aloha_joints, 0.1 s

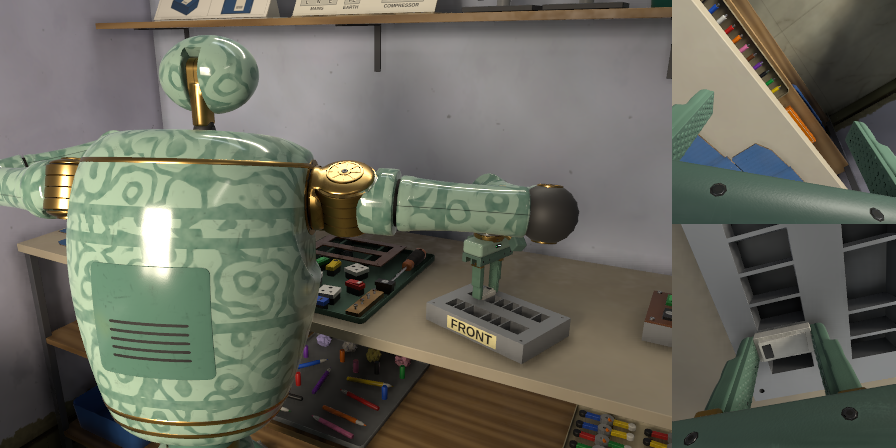R joints 125 95 -122 112 113 -96 -2, 389 -492 57, 0 0 -100, -76 65 0, 43. L joints 83 74 -66 120 128 -119 108, 437 351 126, -1 0 -100, -37 93 0, 110. Torso joints 213. Base. Camera -815 -396 595, 93 18 -31, 18 -98 -2
[1.451, 1.288, -1.144, 2.101, 2.237, -2.083, 1.877, 1.00, 2.183, 1.656, -2.130, 1.960, 1.980, -1.683, -0.032, 0.39, 0.213, 0.000, 0.000, 0.000]

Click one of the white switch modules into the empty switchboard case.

[1.451, 1.287, -1.144, 2.100, 2.237, -2.084, 1.877, 1.00, 2.183, 1.654, -2.131, 1.956, 1.983, -1.681, -0.035, 0.31, 0.214, 0.000, 0.000, 0.000]
